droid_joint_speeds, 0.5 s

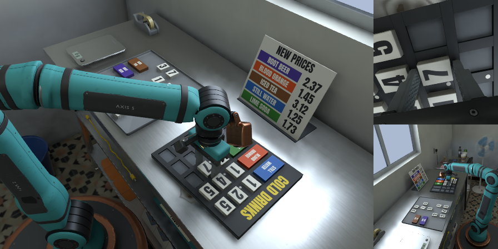R joints 38 -13 115 0 78 -39, 423 -281 31, 0 0 -100, -3 100 0, 50. Camera 32 -649 730, 46 54 -70, 76 -65 0

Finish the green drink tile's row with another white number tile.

[-0.04, -0.05, -0.09, 0.00, 0.15, -0.06, 0.55]
